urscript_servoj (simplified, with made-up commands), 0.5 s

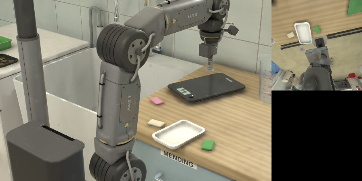R joints 13 0 8 91 0 89 -5, 442 -34 268, 0 0 -100, 0 -100 0, 40. Torso joints 504. Camera -656 -692 789, 68 60 -42, 65 -76 -2
servoj([0.2240, -0.0038, 0.1353, 1.5839, 0.0005, 1.5615, -0.0886])
rq_move(0)
set_torso([0.504])

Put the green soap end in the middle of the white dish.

servoj([0.2235, -0.0042, 0.1332, 1.6399, 0.0001, 1.5067, -0.1809])
